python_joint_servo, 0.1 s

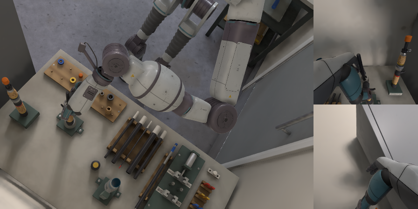R joints 90 62 -21 137 -121 78 -72, 586 -191 1483, 54 72 -43, 84 -48 25, 119, tips 21 -14 152, 30 130 154, 6 130 155. L joints 68 33 -53 118 21 -91 92, 717 31 983, 20 -35 -91, -90 -43 -3, 11, tips 25 -35 134, 26 -79 135, 9 -56 79. Torso joints 486. Camera 930 294 1957, -41 -4 -91, -62 74 25
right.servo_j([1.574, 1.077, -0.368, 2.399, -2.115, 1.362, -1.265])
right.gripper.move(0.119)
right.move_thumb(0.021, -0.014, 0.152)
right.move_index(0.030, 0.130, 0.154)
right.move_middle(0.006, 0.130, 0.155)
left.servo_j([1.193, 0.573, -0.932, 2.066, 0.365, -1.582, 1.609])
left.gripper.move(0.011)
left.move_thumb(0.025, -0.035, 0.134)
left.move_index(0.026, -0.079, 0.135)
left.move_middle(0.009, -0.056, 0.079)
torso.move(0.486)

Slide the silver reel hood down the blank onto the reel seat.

left.servo_j([1.188, 0.575, -0.932, 2.065, 0.361, -1.577, 1.608])
left.gripper.move(0.000)
left.move_thumb(0.026, -0.042, 0.132)
left.move_index(0.027, -0.072, 0.133)
left.move_middle(0.009, -0.055, 0.079)
